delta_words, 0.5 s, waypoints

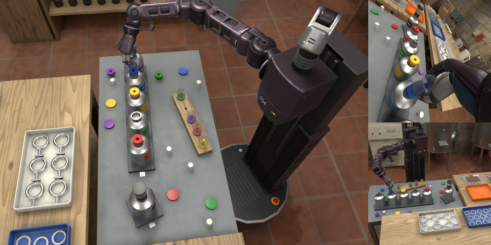R -194 993 928, 0 100 1, -40 1 -92, 33, tips 13 10 105, 20 56 105, 5 56 105, -9 36 47, -19 35 43. Base. Camera 1250, 3 85 53, 100 -4 0

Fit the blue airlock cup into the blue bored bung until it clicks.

R left 1 down 35 tipaway 0 close 16t505548480i496475490m498476488r500501499l500500499
